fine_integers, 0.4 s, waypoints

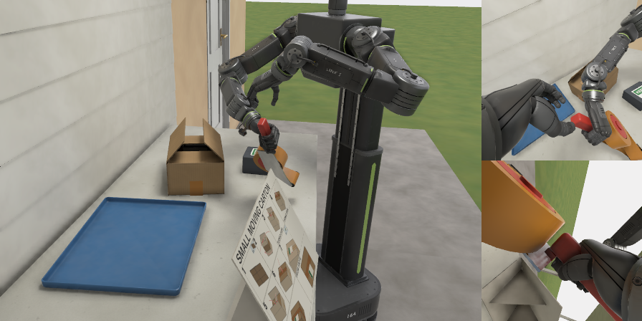R 422 196 238, 37 75 -55, -88 48 6, 0, tips 30 54 86, 16 27 65, 5 25 65, -7 22 63, -18 23 63. L 443 192 402, -22 -26 -94, -78 62 1, 37, tips 12 -15 104, 18 -64 105, 3 -64 105, -11 -64 102, -23 -66 92. Base. Camera 1060 1271 746, -41 -82 -40, -90 44 1
42173,19561,23781,-11064,19419,6713,0,2987,5357,8599,1623,2683,6530,487,2497,6467,-688,2193,6282,-1833,2334,6287,44325,19179,40210,12233,-25394,2074,3678,1225,-1457,10442,1752,-6427,10486,322,-6365,10501,-1071,-6401,10187,-2284,-6609,9183,0,0,0

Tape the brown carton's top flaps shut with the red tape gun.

41890,19629,23936,-11112,19517,6654,0,2714,6835,7435,1711,3805,4391,467,3760,4946,-888,3393,3782,-1856,3412,3645,43948,19317,40357,12228,-25397,2094,3645,1238,-1464,10444,1762,-6471,10491,295,-6423,10502,-1084,-6472,10201,-2272,-6609,9184,1031,-713,285
